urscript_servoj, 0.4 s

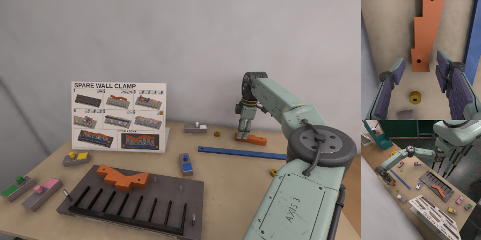R joints 34 109 -99 55 -70 94 103, 876 -65 48, -1 0 -100, -99 -14 1, 52. Torso joints 579. Base. Camera 241 28 480, 80 27 -54, 32 -95 0
servoj([0.5861, 1.8985, -1.7254, 0.9637, -1.2172, 1.6412, 1.7900])
rq_move(144)
set_torso([0.579])
set_base([0.000, 0.000, 0.0000])

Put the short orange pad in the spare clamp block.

servoj([0.5968, 1.8760, -1.7310, 0.9847, -1.2232, 1.6156, 1.7887])
